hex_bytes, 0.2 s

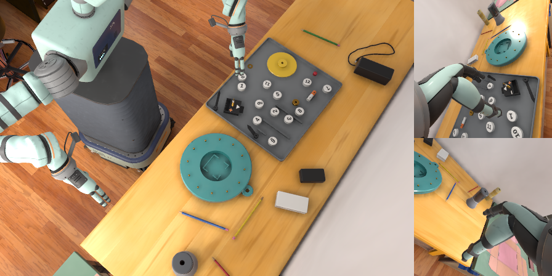R -314 936 233, 1 100 0, 74 -1 -68, 81, tips 13 -10 103, 18 89 104, 3 90 105. L 108 989 707, 0 100 0, -26 0 97, 71, tips 13 2 104, 20 -81 106, 5 -82 105. Base. Camera 1198, 1 92 39, 100 -1 0

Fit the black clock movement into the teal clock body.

8008008008008008000008008008008008008008008008008456749D97E980DAD71D8800800800800800800800800800800800800
